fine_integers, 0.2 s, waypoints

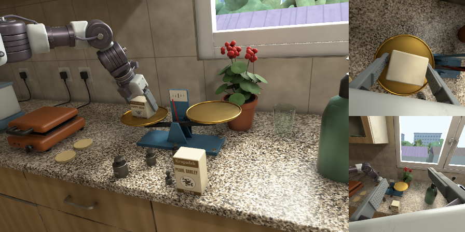R 487 65 541, 58 81 -7, 79 -54 28, 104. L 517 651 131, 36 27 -89, 60 -80 0, 88. Camera 340 -232 457, 28 88 -39, 93 -35 -11
48706,6495,54052,-16508,-11666,-17755,10400,51744,65051,13050,-27680,-9295,-6592,8804

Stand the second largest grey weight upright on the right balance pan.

48676,6469,54068,-16494,-11659,-17770,10400,51745,65003,13677,-27681,-9293,-6590,8804
